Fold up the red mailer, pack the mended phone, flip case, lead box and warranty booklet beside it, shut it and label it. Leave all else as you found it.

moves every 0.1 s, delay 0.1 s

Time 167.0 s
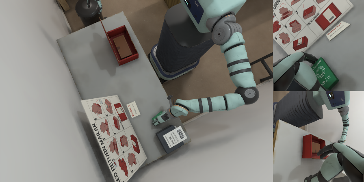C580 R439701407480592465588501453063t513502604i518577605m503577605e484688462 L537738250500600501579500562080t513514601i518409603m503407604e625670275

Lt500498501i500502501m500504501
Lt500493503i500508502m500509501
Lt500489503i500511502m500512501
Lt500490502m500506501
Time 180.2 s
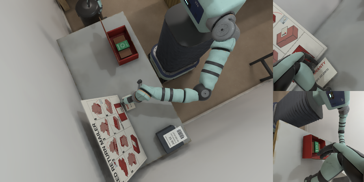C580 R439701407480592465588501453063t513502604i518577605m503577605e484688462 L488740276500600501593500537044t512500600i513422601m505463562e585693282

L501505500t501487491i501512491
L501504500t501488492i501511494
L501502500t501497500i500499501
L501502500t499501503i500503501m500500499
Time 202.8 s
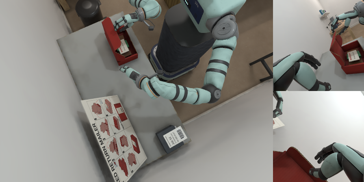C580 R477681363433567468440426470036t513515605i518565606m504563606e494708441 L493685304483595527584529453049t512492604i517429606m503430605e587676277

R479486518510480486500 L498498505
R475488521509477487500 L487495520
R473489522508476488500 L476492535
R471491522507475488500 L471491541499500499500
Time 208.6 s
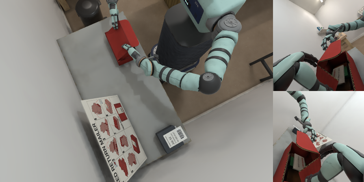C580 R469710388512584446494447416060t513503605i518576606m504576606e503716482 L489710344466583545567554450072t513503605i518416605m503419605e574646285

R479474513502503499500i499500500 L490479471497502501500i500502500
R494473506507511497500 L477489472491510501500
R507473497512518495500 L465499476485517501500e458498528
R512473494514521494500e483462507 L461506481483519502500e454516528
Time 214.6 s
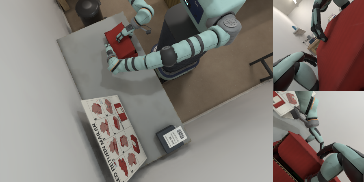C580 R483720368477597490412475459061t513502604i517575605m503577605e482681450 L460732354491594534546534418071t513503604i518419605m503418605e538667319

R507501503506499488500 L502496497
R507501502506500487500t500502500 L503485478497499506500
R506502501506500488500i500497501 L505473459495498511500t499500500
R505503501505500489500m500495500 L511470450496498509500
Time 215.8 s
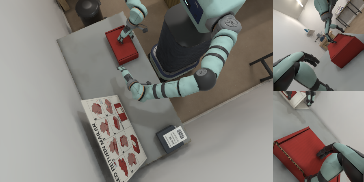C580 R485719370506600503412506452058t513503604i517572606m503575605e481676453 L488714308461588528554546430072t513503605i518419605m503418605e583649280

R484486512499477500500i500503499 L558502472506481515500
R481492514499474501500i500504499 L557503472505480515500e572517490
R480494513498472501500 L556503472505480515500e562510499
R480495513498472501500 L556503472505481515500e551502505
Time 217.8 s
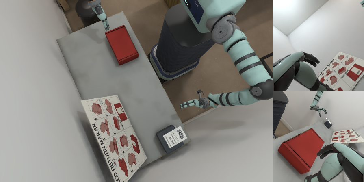C580 R454709388501600499543498410060t513503604i517576605m503576605e483682466 L565718265409531472533595500072t513503605i518419605m503418605e634657279

R499499502
L500498502
R501499501
L500499501
hold
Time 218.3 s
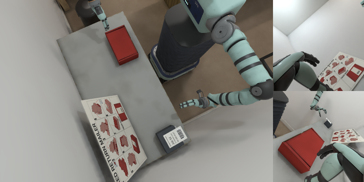C580 R454709389501600499543498410060t513503604i517576605m503576605e483682466 L565718265409531472533595500072t513503605i518419605m503418605e634657279

L505501490501498502500t500496499i500507500m500505500
L512505472502493506500t500491500i500512500m500511500
L516508459502490508500t500490500i500513500m500512500
L517510454501488508500t500489500i500513500m500512500
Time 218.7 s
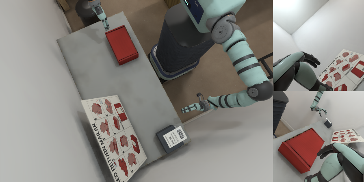C580 R454709389501600499543498410060t513503604i517576605m503576605e483682466 L570721251410524463524597505051t513494605i518431605m503429605e632662278

L515508454501489508500t500490500i500512500m500512500e484522494
L511506453502491506500t500490500i500512500m500512500e485522495
L506503464501493504500t500490500i500505500m500511500e488516497
L504500484t500490500i500505500m500506500e495507499
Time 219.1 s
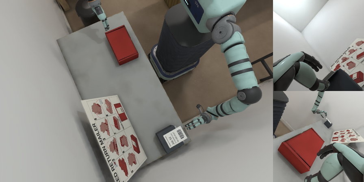C580 R454709389501600499543498410060t513503604i517576605m503576605e483681466 L574723234413517454515598508026t513482605i518443605m503443606e627671276

Lt500497499m500502499e499501500
Lt501486496i499512497m500506498
Lt500498500i500501500m500501500
L497499500t500490498i500505499m500503500
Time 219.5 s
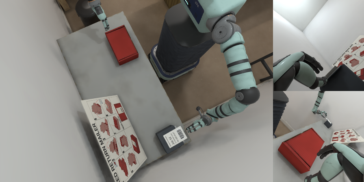C580 R454709389501600499543498410060t513503604i517576605m503576605e483681466 L574723234413518453515598509011t514473603i517450604m503447604e627671276

L492499497t499504501i500496501m500498501
L489498495t499503501i500496501
L488498494
L488498495
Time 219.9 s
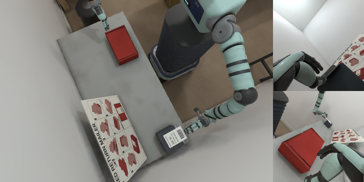C580 R454709389501600499543498410060t513503604i517576605m503576605e483681466 L570724231413518454515598509017t512476604i518446605m503446605e624672275

L488498495
L491498496
hold
hold
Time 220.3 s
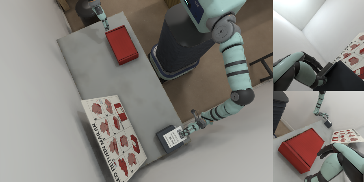C580 R454709389501600499543498410060t513503604i517576605m503576605e483681466 L566724229413518453515598509018t512476605i518445605m503445605e622673275

hold
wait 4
Lt500494500i500505500m500505500
hold
Lt500494500i500506500m500505500
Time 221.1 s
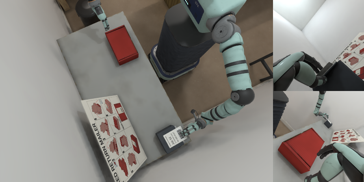C580 R454709389501600499543498410060t513503604i517576605m503576605e483681466 L566724229413518453515598509011t512473605i518449606m503449605e623673275

Lt500495500i500506500m500505500
Lt500495500i500506500m500505500
Lt500495500i500506500m500505500
Lt500495500i500502500m500501500
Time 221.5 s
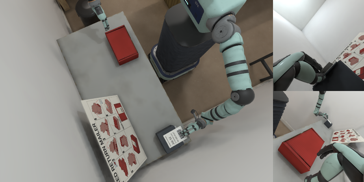C580 R454709389501600499543498410060t513503604i517576605m503576605e483681466 L566723229413518453515598509001t512467605i518454606m503454606e623673275

L500498502t501496499i500505498m500502499
Lt502485493i499513494m501506496
Lt504473484i498520489m501510494
Lt506466479i498523486m501511494
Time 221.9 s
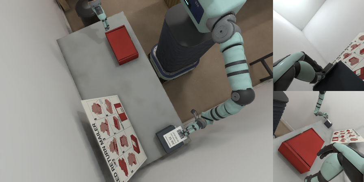C580 R454709389501600499543498410060t513503604i517576605m503576605e483681466 L566723229413517453515598509000t512464604i518457606m504456604e623673275

hold
Lt505468480i497525486m500511495
L501499502
Lm498512494
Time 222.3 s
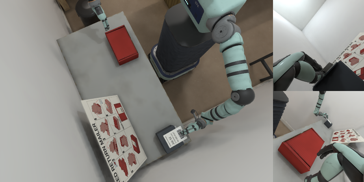C580 R454709389501600499543498410060t513503604i517576605m503576605e483681466 L566723229413517453515599509000t513464604i518457606m507456605e623673275

Lt505468480i497524486
L502498502
L503497503
L504496504
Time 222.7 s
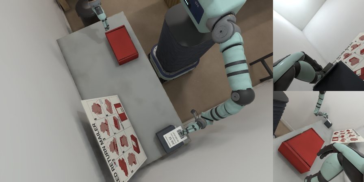C580 R453709389501600499543498410060t513503604i517576605m503576605e483681466 L566723229413517453515598509000t513464604i518457606m507457605e623673275

L506494505
L509492507
L512490508
L511489507
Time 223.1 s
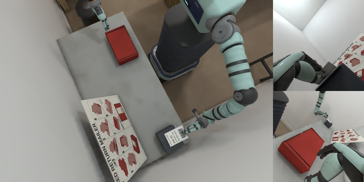C580 R454709389501600499543498410060t513503604i517576605m503576605e483681466 L569720231413518453515598509000t513464604i518458605m507456605e626669275

L511488506t506468480m497513493
L512484507
R500499501 L513478508
L514470508
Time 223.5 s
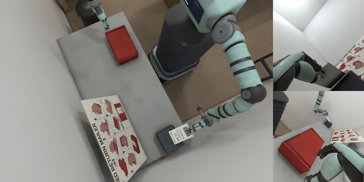C580 R453709389501600499543498410060t513503604i517576605m503576605e483681466 L575712234414518453516598509000t512464603i518458605m505456605e631662277

L513461508
L509466506
L504483503
hold
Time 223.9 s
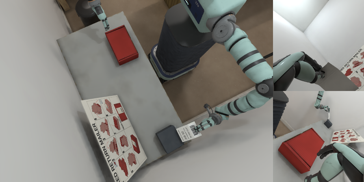C580 R454709389501600498543498410060t513503604i517576605m503576605e483681466 L578702236413518453515598509000t512464603i518458605m505456606e637652281

hold
hold
hold
L478495517501501497500t507471483i497521489m499512493
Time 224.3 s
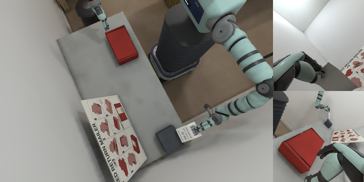C580 R454709389501600499543498410060t513503604i517576605m503576605e483681466 L577702236413518453516598509000t512464603i518458605m505456606e637652281

L454493532503501494500t507477488i498516492m499509494
L447492538504501493500t506482492i498512494m499508495
L447492539504502493500t505486494i499510495m498507496
L447492538504502492500t504488496i498508497m499505498
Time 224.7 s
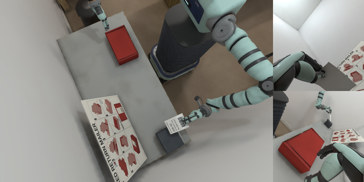C580 R453709389501600499543498410060t513503604i517576605m503576605e483681466 L553700252415530456526595515000t514464604i521458605m503456605e637649282

L447492538504502492500t503490496i495505498m499504498
L447492539503502493500t502491497m500502499
L448492540503502493500t502492497i498507497
L453493544503502494500t502493498e471512489
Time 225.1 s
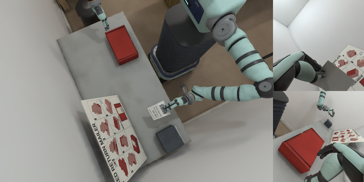C580 R454709389501600499543498410060t513503604i517576605m503576605e483681466 L530698268418541459536591519000t514464604i518456606m503456605e631653279

L459494549502502496500t502494498e463514489
L464496554501501498500
L469497557t502494498i499506498
L472498559m501501500
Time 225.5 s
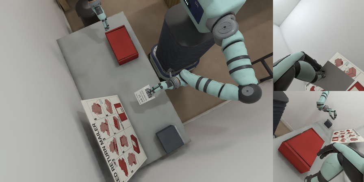C580 R453709389501600499543498410060t513503604i517576605m503576605e483681466 L516697289419544460539590520000t514465604i518456606m503456605e613660274

L473498559e440527500
L473498559e436528507
L473499560t501495498m500502498e435532515
L474501560498500502500e437537524
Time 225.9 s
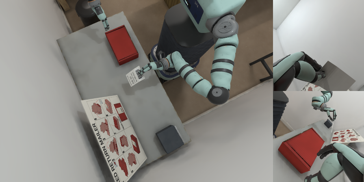C580 R453709389501600499543498410060t513503604i517576605m503576605e483682466 L504697315419544460539590520000t514465604i518456606m504455605e586674277

L477503561497500504500m500502499e441542532
L480505561496499507500e449548540
L482508562495499509500e457552548
L482509562495499510500e465548553
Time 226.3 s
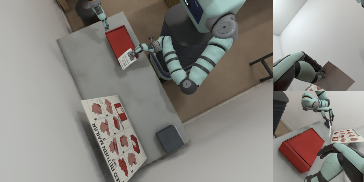C580 R453709389501600499543498410060t513503604i517576605m503576605e483681466 L493699341416534457530594516000t514465604i518456606m503456605e563695295

L483510561495500511500e471540556
L484509557495500509500e477528553
L485508551496500507500e480517549
L486506542e483507541
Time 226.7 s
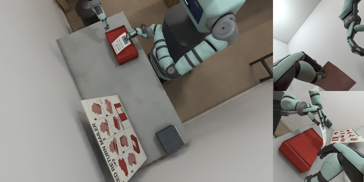C580 R453709389501600498543498410060t513503604i517576605m503576605e483681466 L485704368414519453516598510000t514465604i518456606m503456605e552709319

L488505533499501502500t500495498e486501532
L493503518e492498517
L499500505
hold
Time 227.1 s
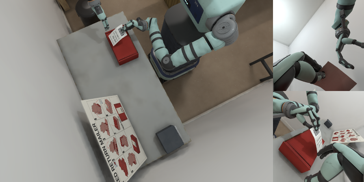C580 R453709389501600498543498410060t513503604i517576605m503576605e483681466 L482705375414517453515598509000t513465604i518457606m503456605e549711328

hold
hold
hold
L501499499
L501499498
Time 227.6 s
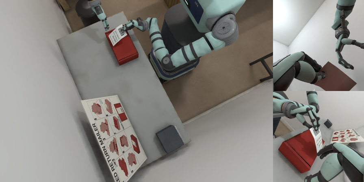C580 R453709389501600498543498410060t513503604i517576605m503576605e483681466 L482705375413518453515598509000t513466604i518457606m503456605e549710328

hold
hold
L502499499
hold
R506502493t500507500i500494500m500494500 L502503498500501500500
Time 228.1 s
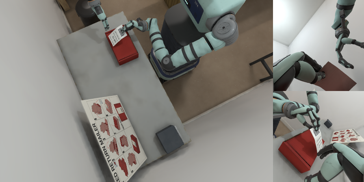C580 R454709389501600498543498410060t513503604i517575605m503575605e483681466 L482706375413518454515598509000t513466604i518457606m503456605e549710328

R514508481t500512500i500488500m500489500 L503510496500503500500
R515508480t500513500i500487500m500488500 L504514495
R509503489t499511500i500489500m500489500 L505513498500501500500t499495499
Rt500508499i500495499m500498500 L506511502500500499500
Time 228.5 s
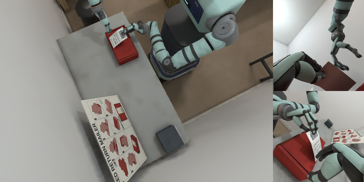C580 R458713383501600499543499410035t513515604i517562605m504563605e483684463 L483711373412518456515598508000t513466604i518457606m503456605e551712326

Rt500499500i500499500m500500501 L506510503501500497500
Rt500502500i500499500m500498500 L505510502503500494500
Rt501510498i500493499m500495499 L504509501506500490500e498497499
Rt500501500i500499500m500498500 L503509500507500486500
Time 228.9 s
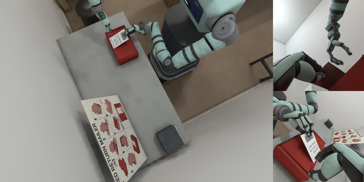C580 R458713383501600498543498410027t513520604i517558605m504560605e483684463 L484717374414528457525596513000t512466604i518457606m503455605e552713327

Rt500505499i500497500m500498500 L503508500508500483500
Rt499496501i500503501m500500501 L503505500507500486500
hold
L502499500501500499500
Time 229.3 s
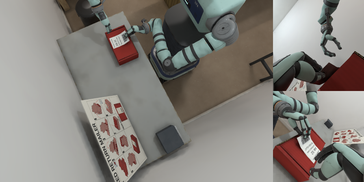C580 R458713383501600498543498410026t513520604i517559605m504559606e483684463 L485721375421547460542588521000t512466605i518457606m503455605e551713326

hold
hold
hold
hold
R503498499 L502497500
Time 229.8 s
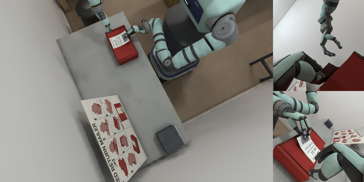C580 R458713383501600498543498410027t513519604i517559605m504559606e483684463 L485721375421547461542588521000t512466605i518457606m503455605e551713326

hold
R502498499
hold
hold
R510504481
